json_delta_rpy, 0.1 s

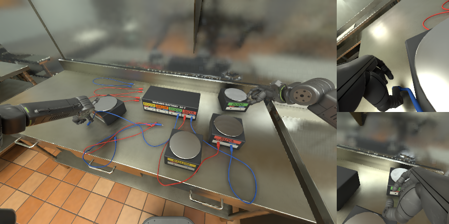R 560 -356 211, 21 50 -84, 94 -34 3, 10, tips 15 24 90, 15 56 91, 6 37 63, -8 34 55, -18 33 50. L 590 461 29, 14 -3 -99, -21 -98 0, 9, tips 15 -24 91, 15 -55 92, 5 -36 62, -9 -34 55, -18 -33 50. Base. Head 0 45. Camera 135 0 561, 71 0 -71, 0 -100 0

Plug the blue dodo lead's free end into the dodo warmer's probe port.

{"right": {"grip": 0.13}, "left": {"position": {"x": 0.2, "y": -0.4, "z": -6.5}, "grip": 0.12}}
